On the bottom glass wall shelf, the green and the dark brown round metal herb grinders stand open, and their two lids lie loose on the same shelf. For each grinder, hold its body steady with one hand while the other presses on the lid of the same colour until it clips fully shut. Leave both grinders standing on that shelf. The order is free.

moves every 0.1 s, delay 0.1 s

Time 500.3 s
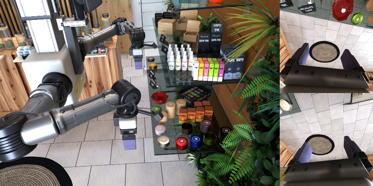C534 R483648402500600500501500400094e410605364 L489661565500600500501500400094e462627641

hold
R500502500 L500502500
R500507500e500507500 L500507500e500507500
R500514500e500514500 L500514500e500514500
R500520500e500520500 L500520500e500520500
R500525500e500523500 L500524500e500523500
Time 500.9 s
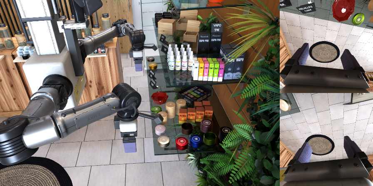C534 R483653402500600500501500400094e411610364 L489667565500600500501500400094e462632641

R500526500e500525499 L500526500e500525500
R500524500e500523499 L500524500e500523500
R500520500e500520500 L500520500e500520500
R500521500e500521500 L500521500e500520500
R500520500e500520500 L500520500e500520500
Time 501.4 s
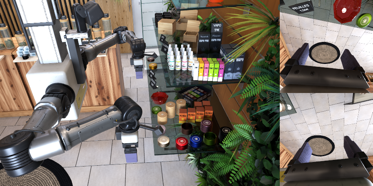C534 R483666402500600500501500400094e411622364 L489679565500600500501500400094e462644641

R500520500e500520500 L500520500e500520500
R500520500e500520500 L500520500e500520500
R500520500e500520500 L500520500e500520500
R500518500e500519500 L499519500e500519500
R500518500e500519500 L500518500e500519500
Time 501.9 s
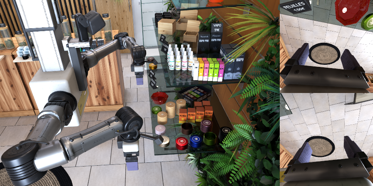C534 R483676402500600500501500400094e411633364 L489689565500600500501500400094e462654641

R500519500e500519500 L500519500e500519500
R500519500e500519500 L500518500e500519500
R500514500e500516501 L500514500e500517500
R500507500e499510501 L500508500e500511500
hold
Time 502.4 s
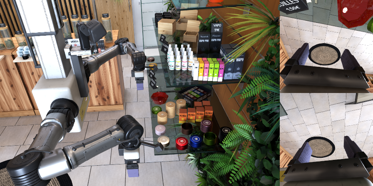C534 R483684402500600500501500400094e410641364 L489697565500600500501500400094e462663641

hold
hold
hold
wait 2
R500501499
R499502498501501500500
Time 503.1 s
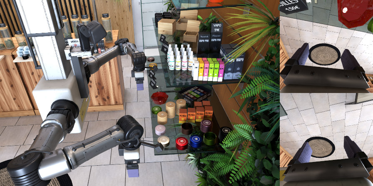C534 R483684402500600500501500400094e410641364 L489697565500600500501500400094e462663641

R498503496502502500500
R498504495502502499500e496509498
R498506495502502499500e493509497
R497507495503503499500e495513497
R497508495504503499500e494516496
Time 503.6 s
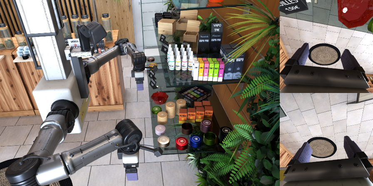C534 R482686399501600504497504400094e408647363 L489697565500600500501500400094e462663641

R498510495504503499500e496520496
R500512497505503500500
R501513499506502500500
R502513502506501499500e500527496
R504514504505501499500e505529497
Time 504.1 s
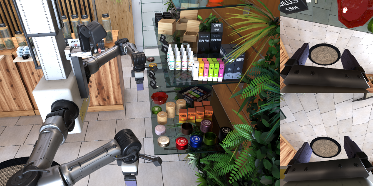C534 R482692398503599514493514401094e406659360 L489697565500600500501500400094e462663641

R506515508505500499500e508527497
R508515511506499500500
R511513515506498500500e515528501 Le499500500
R513512518505497500500e519526502 Le499500500
R515510522504495499500e522522503
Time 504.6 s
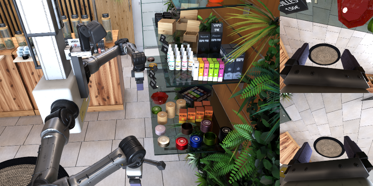C534 R487699405502597524495524403094e413673360 L489697565500600500501500400094e462663641

R516509524503494499500e526522505
R517506526502494499500e530516507
R518504529501493499500e532512508
R518500530500492499500e533507509
R518498531499492499500e535504511
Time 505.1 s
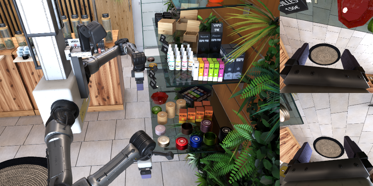C534 R495702419501596527507527404094e429681364 L489697565500600500501500400094e462663641

R517496530498492498500e533498511
R516495530497492498500e533495512
R514493528496492498500e532491513
R513491526495492498500e531489514
R512490524494493497500e526487512
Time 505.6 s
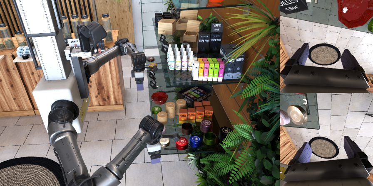C534 R503699434500598520522520405094e446678371 L489697565500600500501500400094e462663641

R510491522494494497500e526485514
R508491520493494497500e522484512
R507491517494495498500e519483511
R506490514494496498500e516484511
R506492512495497498500e513486509 Le500499500
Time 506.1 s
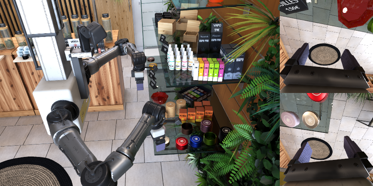C534 R507694444504600509532507406094e457670378 L489697565500600500501500400094e462663641

R504494510495497498500e511488508
R503495507496497498500e508488507
R502496505497498498500
R502497503498499499500
R501497502
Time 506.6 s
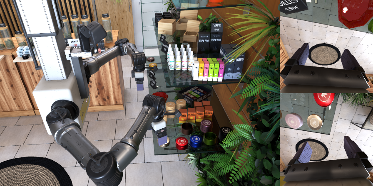C534 R509692448507600503536500407094e461665381 L489697565500600500501500400094e462663641

hold
hold
hold
R511503502500498500478 L500500498498498500500
R525507505501495499500 L501499495495495500500
R539510508502493498500 L502498492492491501500
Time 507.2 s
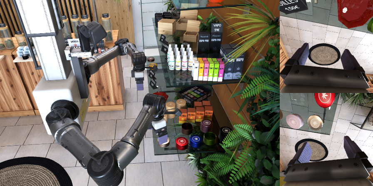C534 R512692449507600503538500408094e464666383 L489697565500600498503498400094e461663642

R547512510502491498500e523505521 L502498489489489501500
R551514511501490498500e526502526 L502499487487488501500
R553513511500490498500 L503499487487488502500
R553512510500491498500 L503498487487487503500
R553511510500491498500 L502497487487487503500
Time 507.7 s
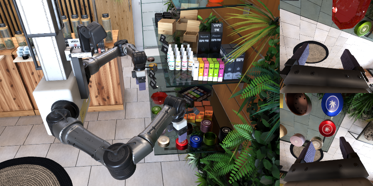C534 R537699454508599506553501415072e476668398 L491696559500597478523478405094e460667643

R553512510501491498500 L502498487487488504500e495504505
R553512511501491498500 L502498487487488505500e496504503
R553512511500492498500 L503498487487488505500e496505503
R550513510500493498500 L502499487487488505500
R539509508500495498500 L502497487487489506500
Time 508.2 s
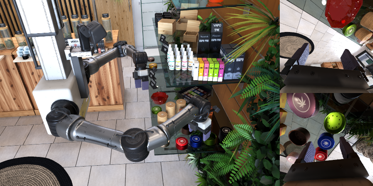C534 R564705460509599509565501424072e489669421 L492695552501590456546460420094e457669645

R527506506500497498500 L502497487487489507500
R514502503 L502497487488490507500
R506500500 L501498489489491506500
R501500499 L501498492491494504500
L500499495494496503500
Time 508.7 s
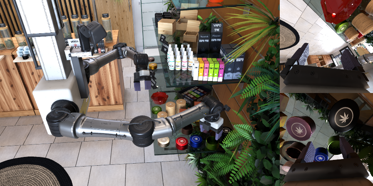C534 R574707462510599510568500427072e492669431 L493694545501578438563451440094e456673646

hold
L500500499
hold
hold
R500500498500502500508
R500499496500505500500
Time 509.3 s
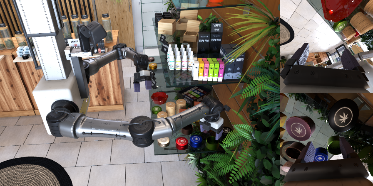C534 R574707462510599509568500427072e492669431 L493694545501576435566450443094e456674646

R500498493499510500500
R500497491498514500500
R500497490498515500500
R500499490499516500500
R500501490501517500500
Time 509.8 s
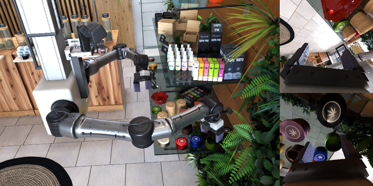C534 R574706458512599505551498414080e492668429 L493694545501576435565450443094e456674646

R500502491501516500500
R499502492501515500500
R499502493501513500500
R500501494501509500500e498498496
R500500497501506500500e498498497
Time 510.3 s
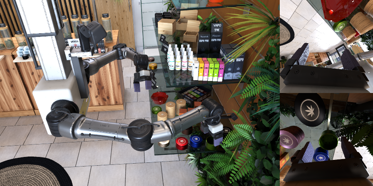C534 R574707454513599503526500403080e491669426 L493694545501576435565450443094e456673646

hold
R500501499
hold
hold
R501509501
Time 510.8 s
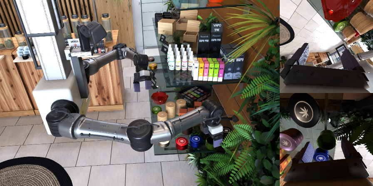C534 R574707453513599504522501403080e491669425 L493694545501576435565450443094e456674646

R501518502
R501521501
R500517500
R500510500
hold
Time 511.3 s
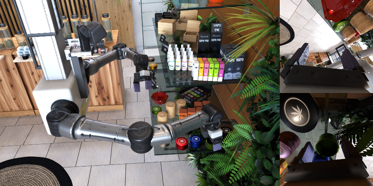C534 R574715453513599504523501403080e491673426 L493694545501576435565450443094e456674646

hold
R500500500500500500467
hold
hold
hold
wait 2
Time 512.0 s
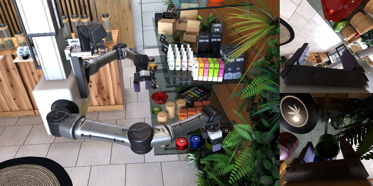C534 R574715454513599504523501403065e491673426 L493694545501576435565450443094e456674646

hold
hold
R500498500
R501488500 L500500498498498502500
R500478500 L501499496495496504500
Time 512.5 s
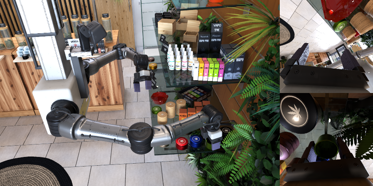C534 R574714453513599504523501403059e491672426 L493694544501575434566450444094e456674646

R496474501 L502499493492494506500
R489477503500501500500e495487486 L502498491489493507500e498504501
R475479506 L501498490488492509500e496509503
R461479508501502500500 L502498490487491510500e496512502
R451482510502503499500 L502498489487492510500e497512501
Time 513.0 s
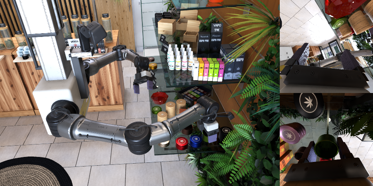C534 R565701456514599503521500402059e487666415 L494693540501562421579452463094e455678647

R447488511502503500500 L502499489487493510500e498511500
R446493512503502500500 L501498490487493511500e498510500
R446495512503502500500 L502498491487493512500
R446497513503503499500 L502498490487494512500
R446498516503503499500 L502498489487495511500
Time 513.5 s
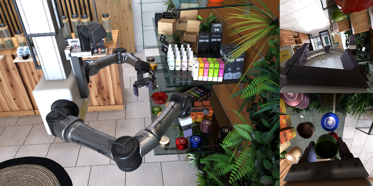C534 R537697461517598507516504401059e476667397 L495692535502541409591463485094e454684647

R449498518502503499500 L502497488487496511500
R453498521501503500500 L502497489487496512500
R461496526500504500500 L502498489487496513500
R467492531499504501500 L502498488487497513500
R470488537499504502500 L502497488488498512500
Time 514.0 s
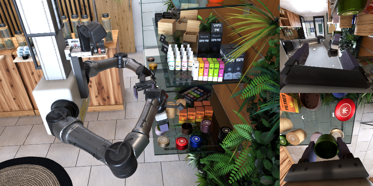C534 R514695472518598506510505401059e475666395 L496690528502519402598481498094e455692644

R470486542498504503500 L502497488488498512500
R472486545498504503500 L502498482488499512500
R476487545497504503500e523483540 L503498473489499511500
R484490543498503502500e520483540 L503499461493500506500
R491494540499502501500e517488539 L502499455497500502500
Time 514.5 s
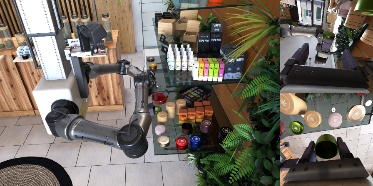C534 R500689497514599501502500400059e486659414 L498689514501500400600500501094e461702634

R496498534 L501499462
R499499526 L500500474
R500500515 L500501487
hold
R500500500 L500500500
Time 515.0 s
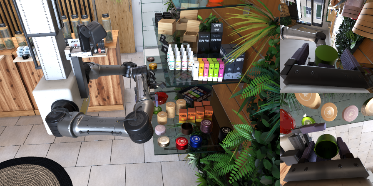C534 R499688506514599501502500400059e490657425 L498689504502500400600500502094e469701626

hold
L500500500501500500460
L500500500500500500460
L500499500500500500460
hold
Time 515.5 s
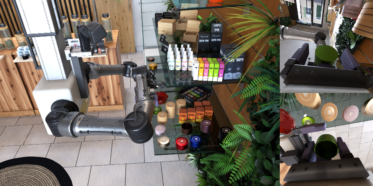C534 R499688506514599501502500400059e490657425 L498689504502500400600500502092e469700626

L500500500500500500460
L500501500500500500464
L500500500
hold
hold
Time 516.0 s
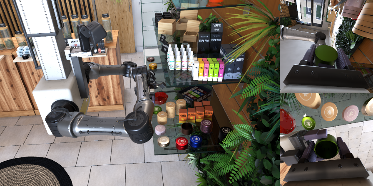C534 R499688506514599501502501400059e490657425 L498689504502500400600500502058e469700626

hold
hold
hold
R500500500500500500511
hold
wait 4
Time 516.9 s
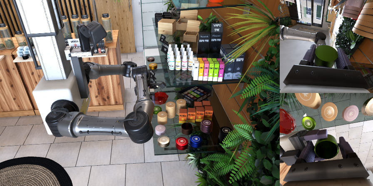C534 R499688506514599501502501400070e490657425 L498689504502500400600500502058e469700626

R500492500
R500478500e496476501
R500474500e494469500 L501500506
R501484499 L501500515
L500500528
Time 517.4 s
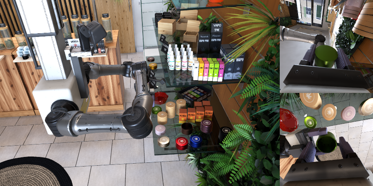C534 R499681506514599501502500400070e488649425 L499689505502500400600500502058e467701628

L499500540
L500500548e467504531
L500500549
R501507505500498500503 L500500549
R502519513500494501500 L500500549e464504524
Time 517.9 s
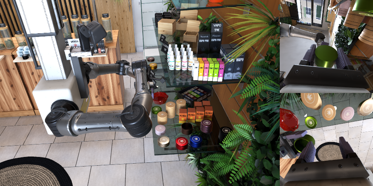C534 R499680506514599501502501400070e488649425 L498689528502500400600500502058e451703643

R506531520500491501500 L500500550e465505520
R510537525500489501500 L500500548e467509515
R514539526499487501500 L501500540e472512510
R515539525499485502500 L501500529e481508506
R515535522500484502500 L501500518
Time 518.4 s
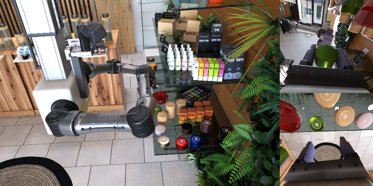C534 R504698517511599502521500402073e493660436 L497689551502500400600500502058e435706650

R515529518500484502500
R515520513500486501500
R514512507499490501500
R511505502500494500500
hold
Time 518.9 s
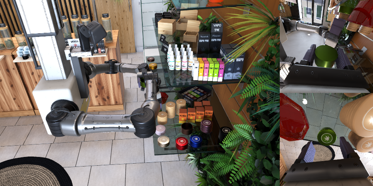C534 R511709525507600503543500410073e494667442 L497689554502500400600500502058e434706650

hold
hold
R500508501
R500515502
R500518502
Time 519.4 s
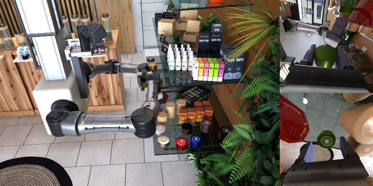C534 R512712525508600504544500410073e494669442 L497689554502500400600500502058e434706650

R500514501
R500508500
hold
hold
R500500500500500500474
hold
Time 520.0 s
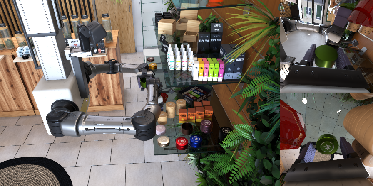C534 R512716525508600504544500410073e494671443 L497689554502500400600500502058e434706650

hold
hold
hold
hold
hold
hold
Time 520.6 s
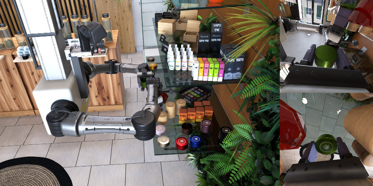C534 R512716525508600504544500410057e494671443 L497689554502500400600500502058e434706650

R500498500
R500488500
R500477500
R499469498500501500500e499479498
R497466494500503500500 L500499499
R491463487500508500500 L500499490
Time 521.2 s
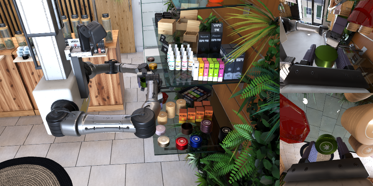C534 R511707525508600504543500410057e494664442 L497689554502500400600500502058e434707650

R486463481500513500500 L500499478
R484464476500516500500 L500500465
R483463474500517501500 L500501456
R482464474500518501500 L500500451
R482467475499517501500 L500499450
